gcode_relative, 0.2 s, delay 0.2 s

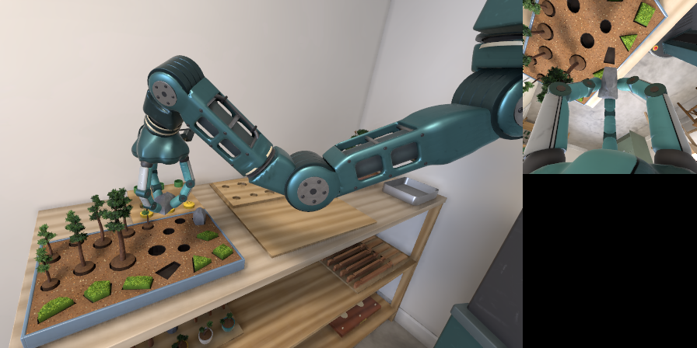R 195 560 217, -1 0 -100, -84 -54 0, 26, tips 0 -23 151, 17 10 151, -18 10 151. Base. Camera -278 468 477, 91 -19 -37, -17 -98 10

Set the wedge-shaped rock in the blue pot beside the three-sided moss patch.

G91 G1 X1.1 Y0.2 Z-12.8 A0.0 B0.0 C0.0 S10.6
M100 (thumb) 0.0 1.0 -0.7
M100 (index) 0.0 0.0 -1.0
M100 (middle) -0.1 -1.0 -0.9
